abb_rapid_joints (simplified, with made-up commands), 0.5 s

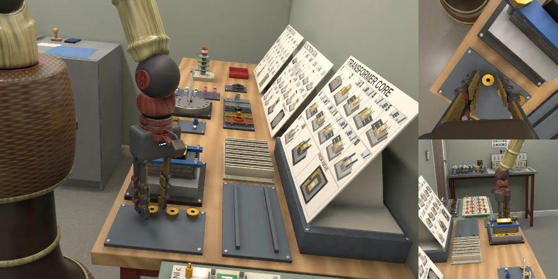R joints 60 31 33 90 0 27 -166, 309 -485 29, -1 1 -100, 96 28 0, 37. Torso joints 303. Base. Camera 113 -1156 498, 39 83 -41, 92 -39 9
MoveAbsJ [60.1,30.9,32.8,89.5,-0.2,27.1,-166.1], v10, fine, tool0;
g_MoveTo 37.0;
Set_torso [302.6];
Set_base [0.0,0.0,0.0];

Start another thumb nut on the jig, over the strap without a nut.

MoveAbsJ [60.1,32.1,30.6,90.8,-0.3,26.9,-166.0], v20, fine, tool0;
g_MoveTo 16.0;
Set_base [0.1,0.1,0.0];
